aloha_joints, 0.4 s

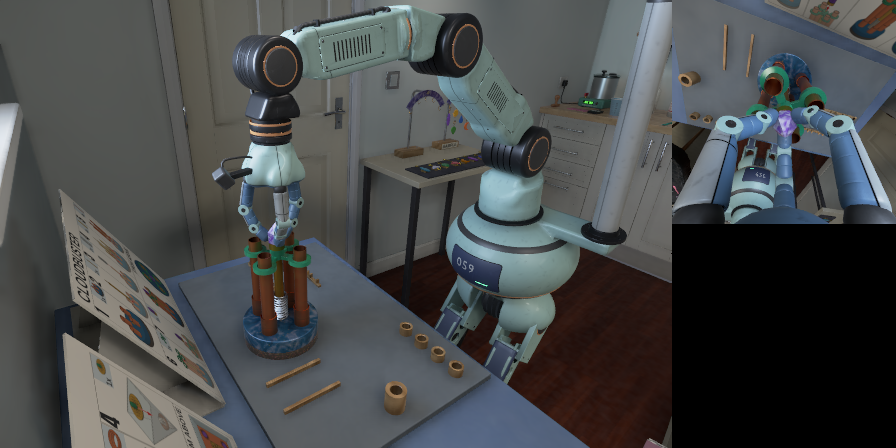R joints 1 39 53 0 80 104, 621 -8 215, 0 0 -100, -26 -96 0, 17, tips 0 -15 147, 15 8 146, -14 9 146. Torso joints 273. Base. Camera 896 515 509, -54 -72 -43, -80 60 1
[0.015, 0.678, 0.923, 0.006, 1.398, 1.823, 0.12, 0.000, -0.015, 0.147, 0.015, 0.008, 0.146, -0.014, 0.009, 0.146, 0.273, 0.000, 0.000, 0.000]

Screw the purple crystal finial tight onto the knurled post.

[0.016, 0.677, 0.921, 0.005, 1.398, 2.694, 0.02, 0.000, 0.002, 0.137, -0.004, -0.002, 0.134, 0.005, -0.003, 0.134, 0.273, 0.000, 0.000, 0.000]
